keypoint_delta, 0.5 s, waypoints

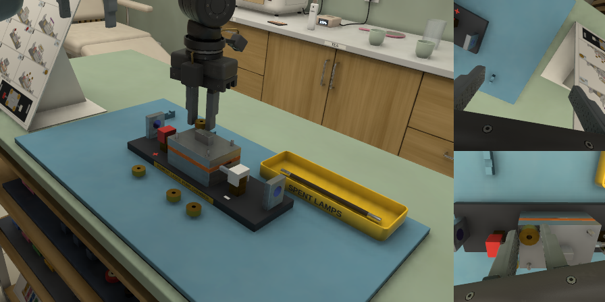R -26 307 679, 0 100 0, 86 0 -52, 29. L -259 160 808, 0 100 0, -87 0 49, 110. Camera 1258, 3 48 88, 100 -7 0

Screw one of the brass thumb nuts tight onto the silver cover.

R500500500505500444496500556 L500500500500500500500500500
